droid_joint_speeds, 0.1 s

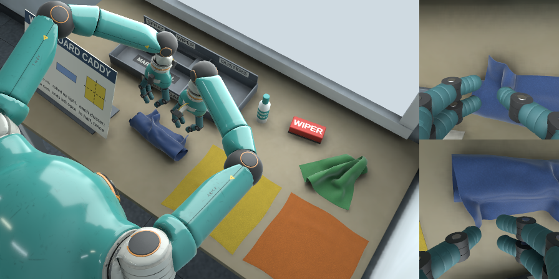R joints 98 28 -64 71 90 -91 -28, 516 31 80, -19 15 -97, 2 99 15, 14, tips 0 -16 146, 12 15 147, -12 15 147. L joints 123 48 -115 80 -60 74 -46, 529 171 77, -22 9 -97, -2 -100 -9, 15, tips 0 16 145, 12 -16 146, -12 -15 147. Torso joints 410. Base. Camera -84 -482 1264, 43 30 -85, 61 -79 3

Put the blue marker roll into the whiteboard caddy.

[0.03, -0.01, 0.02, -0.03, 0.01, -0.03, -0.02, 0.89, 0.000, 0.000, 0.000, 0.000, 0.000, 0.000, 0.000, 0.000, 0.000, 0.02, 0.02, 0.01, 0.02, 0.00, 0.02, 0.00, 0.89, 0.000, 0.000, 0.000, 0.000, 0.000, 0.000, 0.000, 0.000, 0.000, 0.000, 0.000, 0.000, 0.00]
